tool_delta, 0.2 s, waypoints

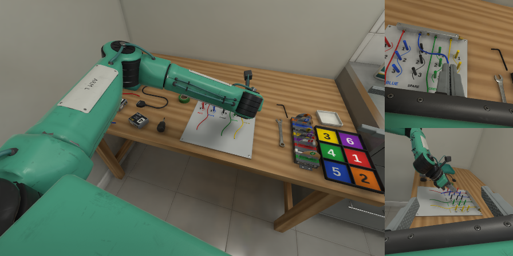R 463 296 335, -84 7 54, 47 -40 79, 110. L 218 451 563, 26 56 79, 95 -1 -30, 0. Camera 1382, 0 74 67, 100 0 0

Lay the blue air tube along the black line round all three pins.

R500500500500500500500 L486499502500500500499
